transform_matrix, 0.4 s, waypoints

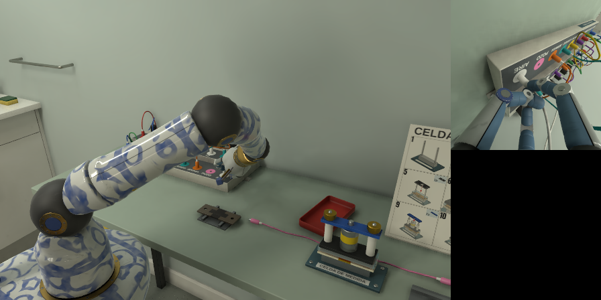R 632 11 63, 40 68 -62, 31 54 79, 12, tips 0 22 119, 7 7 142, -7 7 142. Base. Camera -259 -603 626, 75 52 -41, 55 -83 -5
matrix: -0.865 0.309 0.396 0.632 0.502 0.536 0.679 0.011 -0.003 0.786 -0.618 0.063; gripper: 0.012; thumb: 0.000 0.022 0.119; index: 0.007 0.007 0.142; middle: -0.007 0.007 0.142
base: 0.000 0.000 0.000

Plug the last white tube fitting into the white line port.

matrix: -0.865 0.322 0.385 0.635 0.502 0.546 0.670 0.018 0.006 0.773 -0.634 0.075; gripper: 0.013; thumb: 0.000 0.021 0.117; index: -0.009 -0.005 0.130; middle: 0.009 -0.004 0.131
